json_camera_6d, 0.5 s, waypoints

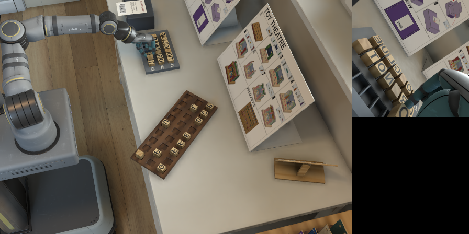R -101 -242 1591, 18 65 73, 95 -31 3, 9, tips 13 24 104, 13 53 105, 6 37 53. Base. Camera 1255, 3 -54 -84
{"arm": {"position": [-0.101, -0.242, 1.591], "rotation": [-0.246, -0.693, 0.678, 0.952, -0.306, 0.033], "gripper": 0.009, "thumb": [0.013, 0.024, 0.104], "index": [0.013, 0.053, 0.105], "middle": [0.006, 0.037, 0.053]}, "base": [0.000, 0.000, 0.000]}

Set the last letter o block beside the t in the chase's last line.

{"arm": {"position": [-0.100, -0.232, 1.602], "rotation": [-0.261, -0.780, 0.568, 0.964, -0.236, 0.120], "gripper": 0.000, "thumb": [0.014, 0.034, 0.101], "index": [0.014, 0.044, 0.103], "middle": [0.006, 0.037, 0.054]}, "base": [0.000, 0.000, 0.000]}
